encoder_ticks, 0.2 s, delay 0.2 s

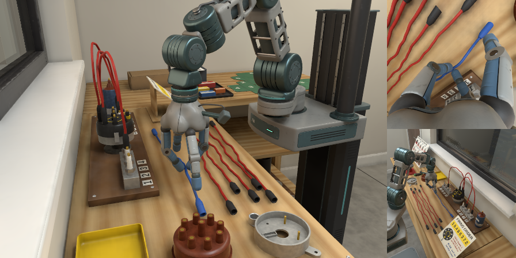R joints -45 18 23 100 2 57 30, 535 291 924, 1 -2 -100, 100 -8 1, 3, tips 0 -10 159, 97 0 156, 0 13 159, -97 0 156. Torso joints 574. Base. Camera 755 963 1283, -32 -88 -36, -94 34 -2
1539,2249,2315,3181,2072,2696,2391,3,0,-10,159,97,0,156,0,13,159,-97,0,156,574,0,0,2048

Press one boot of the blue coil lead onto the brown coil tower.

1540,2248,2377,3194,2053,2624,2407,0,0,3,152,97,0,156,0,-5,149,-97,0,156,574,0,0,2048
